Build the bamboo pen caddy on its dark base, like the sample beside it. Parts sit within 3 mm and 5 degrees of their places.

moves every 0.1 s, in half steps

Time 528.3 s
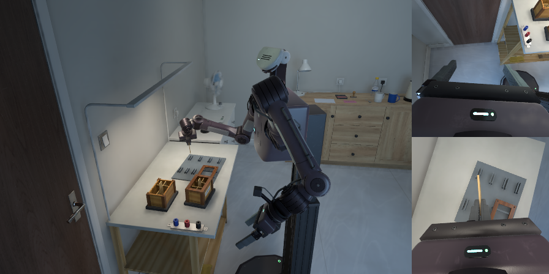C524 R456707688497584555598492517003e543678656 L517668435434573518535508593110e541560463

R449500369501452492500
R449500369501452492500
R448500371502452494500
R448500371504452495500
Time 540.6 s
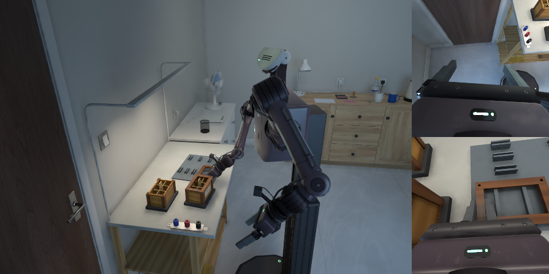C524 R479754659429567522529500596020e557650687 L517668435434573518535508593110e541560463

hold
hold
hold
R502482501
R502460501
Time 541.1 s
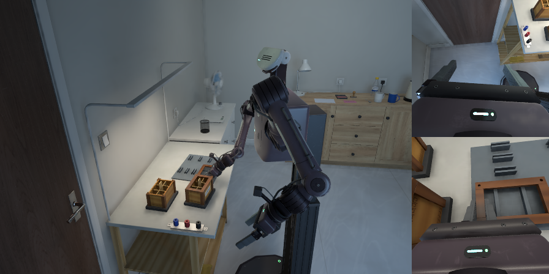C524 R480753659429567522529500596019e557649687 L517668435434573518535508593110e541560463

R500430500
R501406498
R496394494
R489396485
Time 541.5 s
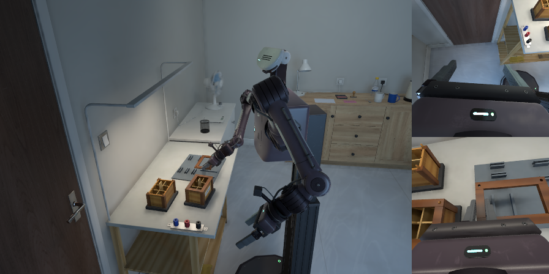C524 R479732658430568522530500596019e557634693 L517668435434573518535508593110e541560463

R464416461
R439440434
R425466416
R420486407500498500500
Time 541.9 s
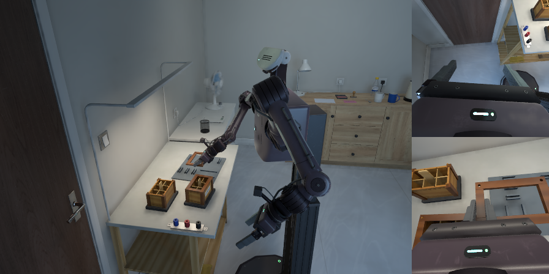C524 R465721643429567522529500596019e554636692 L517668435434573518535508593110e541560463

R418496405
R418498407499498502500
R418498405
R418498405500498500500
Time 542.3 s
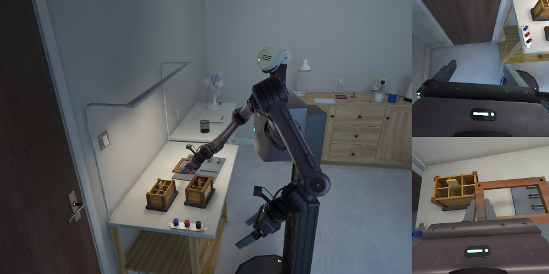C524 R448720625429567521529500596019e543657679 L517668435434573518535508593110e541560463

R418498405500496500500
R418498405
R421500408500498500500
R426500414
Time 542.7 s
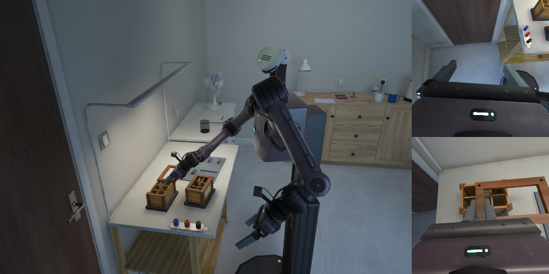C524 R430721604429567520527500596019e527668661 L517668435434573518535508593110e541560463

R438504427
R451508443
R470516465499498502500
R486518486
